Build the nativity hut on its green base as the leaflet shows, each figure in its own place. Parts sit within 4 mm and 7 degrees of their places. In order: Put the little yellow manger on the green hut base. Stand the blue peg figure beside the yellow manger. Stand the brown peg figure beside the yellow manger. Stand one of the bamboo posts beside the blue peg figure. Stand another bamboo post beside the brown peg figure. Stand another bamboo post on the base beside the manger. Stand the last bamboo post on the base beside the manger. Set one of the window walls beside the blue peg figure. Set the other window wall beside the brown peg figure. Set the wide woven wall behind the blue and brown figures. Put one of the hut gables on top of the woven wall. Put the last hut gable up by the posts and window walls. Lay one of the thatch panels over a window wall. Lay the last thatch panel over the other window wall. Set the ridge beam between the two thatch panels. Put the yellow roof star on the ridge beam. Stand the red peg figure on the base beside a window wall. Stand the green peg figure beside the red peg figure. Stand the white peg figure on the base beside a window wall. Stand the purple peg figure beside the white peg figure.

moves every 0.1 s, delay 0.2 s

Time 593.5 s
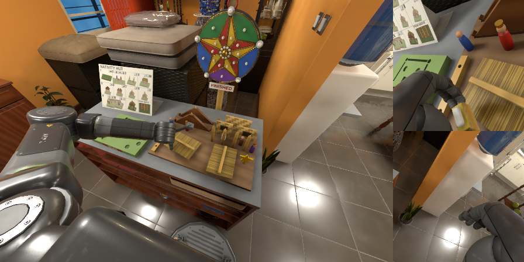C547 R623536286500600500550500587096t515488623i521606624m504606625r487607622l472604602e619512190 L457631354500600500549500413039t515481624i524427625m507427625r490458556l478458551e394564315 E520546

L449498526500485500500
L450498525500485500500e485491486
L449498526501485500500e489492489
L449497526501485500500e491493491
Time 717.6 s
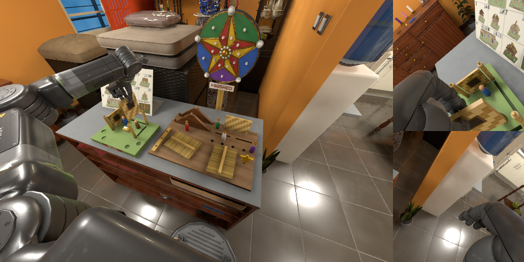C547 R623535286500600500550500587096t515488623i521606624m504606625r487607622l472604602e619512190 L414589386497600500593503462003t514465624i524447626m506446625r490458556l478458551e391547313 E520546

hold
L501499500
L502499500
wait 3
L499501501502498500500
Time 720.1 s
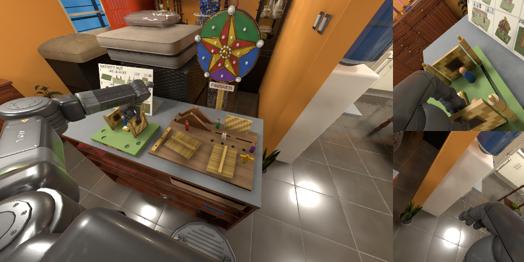C547 R623535286500600500550500587096t515488623i521606624m504606625r487607622l472604602e619512190 L414618386497600500594503466003t514465624i524447626m506446625r490458556l478458551e393556315 E520546

L500501500
L500501500
L500501500
L500501501
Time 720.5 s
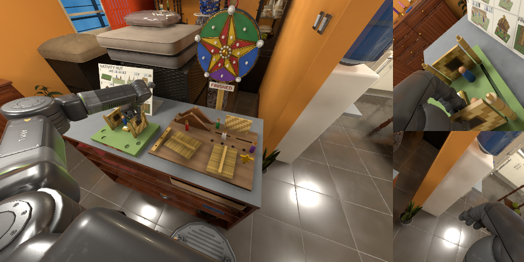C547 R623535286500600500550500587096t515488623i521606624m504606625r487607622l472604602e619512190 L414618387497600500594503466003t514465624i524447626m506446625r490457556l478458551e394556315 E520546

L501501502
L501500501
L500500499501500499500
L499502497502500499500
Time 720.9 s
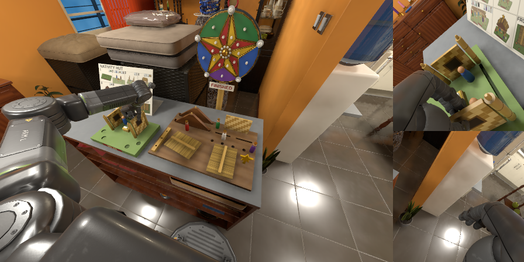C547 R623535286500600500550500587096t515488623i521606624m504606625r487607622l472604602e619512190 L414619387497600500594503466003t514465624i524447626m506446625r490457556l478458551e394556315 E520546

L498504496503500499500
L499504496
L499504498
L500505500
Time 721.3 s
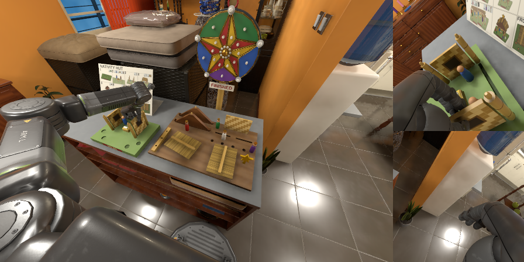C547 R623535286500600500550500587096t515488623i521606624m504606625r487607622l472604602e619512190 L413620386498600503594503467003t514465624i524447626m506446625r490457556l478458551e392557314 E520546

L500505500
L501504500
L500503500
hold
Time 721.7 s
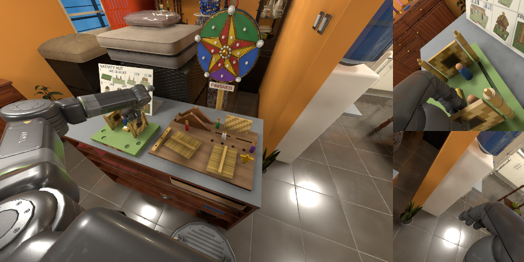C547 R623535286500600500550500587096t515488623i521606624m504606625r487607622l472604602e619512190 L413622386498600503594503467003t514465624i524447626m506446625r490457556l478458551e392557314 E520546

hold
Lt502487496i498508497m500505498
Lt501494498i499503499m500502499
Lt500501500i500499500m500499500
Lt500501500i500499500
Lt500501500i500498500m500498500
Lt500502500i500498500m500498500
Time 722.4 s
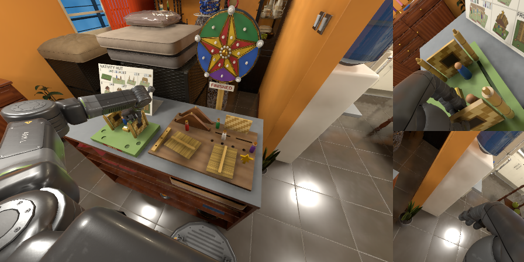C547 R623535286500600500550500587096t515488623i521606624m504606625r487607622l472604602e619512190 L413623386498600503594503467006t514466624i524446626m506445625r490457556l478458551e392558314 E520546

Lt500504500i500495500m500495500
Lt500509500i500486500m500490500r500502503l500500503
Lt501507500i500489499m500491500r500502507l501502505
Lt501503500r500502506l501502506
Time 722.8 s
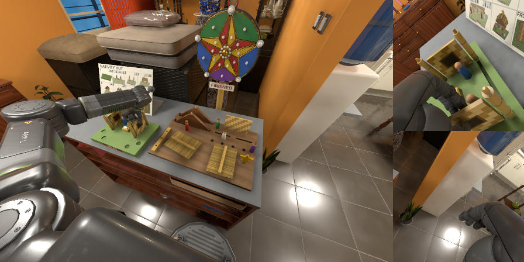C547 R623535286500600500550500587096t515488623i521606624m504606625r487607622l472604602e619512190 L413623386498600503594503467017t514471624i524439626m506439625r490458557l478458552e392558314 E520546

Lr500500502l500501503
Lm501499500r500500502l500500502
Lr500500502l500500502
L501493500r500501503
L503485500500501500500r500500502e498492498
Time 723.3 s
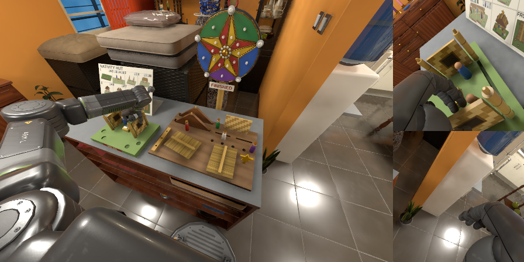C547 R623535286500600500550500587096t515488623i521606624m504606625r487607622l472604602e619512190 L413623386498600503594503467026t515474624i524432625m506433625r490460563l478460558e392558314 E520546

L511473500500504500500r500500502l501501501e500489501
L522466500500507500500e502489502
L537471500500511500500e508492507
L548482501500515500500e513494511
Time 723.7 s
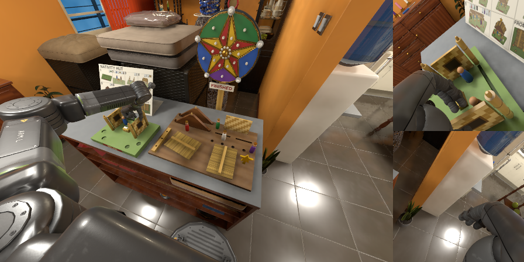C547 R623535286500600500550500587096t515488623i521606624m504606625r487607622l472604602e619512190 L418614386498600503592503462026t515474624i524432625m507433625r490460566l479461559e393554314 E520546

L555494501499518500500e520498516
L557499501499518500500
L556499501500518500500
L556501500500518500500
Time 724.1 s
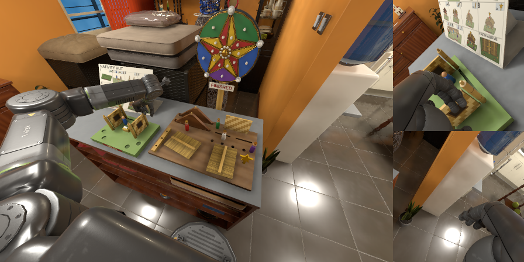C547 R623535286500600500550500587096t515488623i521606624m504606625r487607622l472604602e619512190 L439610387499600503581503442026t515474624i524432625m507433625r490460566l479461560e399553320 E520546

L556500501500518500500
L556500501500518500500e528498515
L556500501500518500500e529497514
L555499501500518500500e530498513
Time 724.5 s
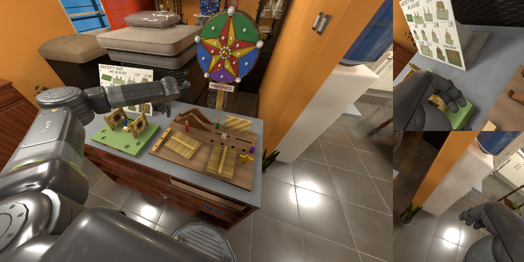C547 R623536286500600500550500587096t515488623i521606624m504606625r487607622l472604602e619512190 L462611387499600503564503423026t515474624i524432625m507433625r490460566l479461560e410554326 E520546

L555499500500518500500e532501512
L556499500500519500500e533501511
L555499500500518500500e532501509
L555500501501518500500e534501508
